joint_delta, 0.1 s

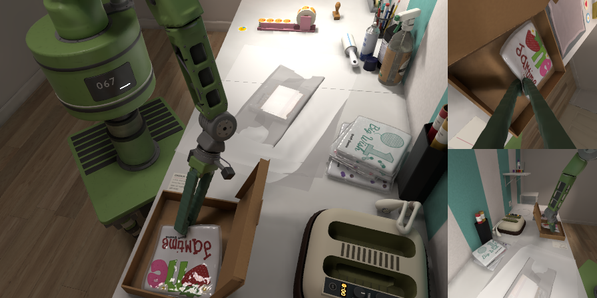R joints -18 72 95 108 -37 67, 636 -11 48, 17 -54 -82, 25 -78 57, 2. Torso joints 139. Camera 1127 -90 886, -60 29 -75, 52 85 -9

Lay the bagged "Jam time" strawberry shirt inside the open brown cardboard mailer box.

R500502499499500501499
